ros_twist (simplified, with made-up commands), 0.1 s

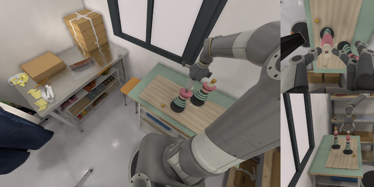R 508 -68 307, 0 0 -100, 89 -46 0, 32, tips 0 -30 175, 30 95 176, 0 25 178, -30 95 176. Base. Camera 10 170 869, 55 11 -83, 19 -98 0

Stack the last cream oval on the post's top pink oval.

twist: {linear: {x: 0.001, y: 0.005, z: -0.037}, angular: {x: 0.00, y: 0.00, z: -0.04}}
gripper: {position: 0.018}
thumb: {thumb_x: 0.000, thumb_y: 0.000, thumb_z: 0.000}
index: {index_x: 0.000, index_y: 0.000, index_z: 0.000}
middle: {middle_x: 0.000, middle_y: 0.000, middle_z: 0.000}
ring: {ring_x: 0.000, ring_y: 0.000, ring_z: 0.000}
cmd_vel: {linear: {x: 0.000, y: 0.000}, angular: {z: 0.00}}
